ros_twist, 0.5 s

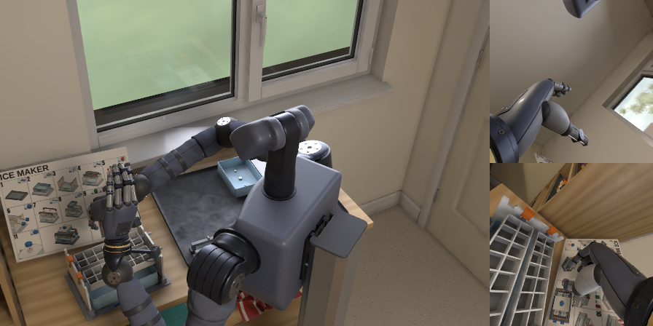R 624 28 179, 27 -15 -95, 70 70 9, 16, tips 15 25 124, 15 69 126, 7 44 74, -10 40 66, -21 39 59. L 393 168 589, 73 -49 47, 56 4 -83, 96, tips 15 12 123, 21 -106 124, 4 -106 125, -13 -107 122, -28 -104 102. Base. Camera -403 930 1532, 39 -66 -64, -85 -53 3

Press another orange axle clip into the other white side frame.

right_twist: {linear: {x: -0.082, y: -0.228, z: 0.003}, angular: {x: 0.10, y: 0.05, z: -0.46}}
right_gripper: {position: 0.016}
right_thumb: {thumb_x: 0.000, thumb_y: 0.000, thumb_z: 0.000}
right_index: {index_x: 0.000, index_y: 0.000, index_z: 0.000}
right_middle: {middle_x: 0.000, middle_y: 0.000, middle_z: 0.000}
right_ring: {ring_x: 0.000, ring_y: 0.000, ring_z: 0.000}
right_little: {little_x: 0.000, little_y: 0.000, little_z: 0.000}
left_twist: {linear: {x: 0.000, y: 0.000, z: 0.000}, angular: {x: 0.00, y: 0.00, z: 0.00}}
left_gripper: {position: 0.096}
left_thumb: {thumb_x: 0.000, thumb_y: 0.000, thumb_z: 0.000}
left_index: {index_x: 0.000, index_y: 0.000, index_z: 0.000}
left_middle: {middle_x: 0.000, middle_y: 0.000, middle_z: 0.000}
left_ring: {ring_x: 0.000, ring_y: 0.000, ring_z: 0.000}
left_little: {little_x: 0.000, little_y: 0.000, little_z: 0.000}
cmd_vel: {linear: {x: 0.000, y: 0.000}, angular: {z: 0.000}}
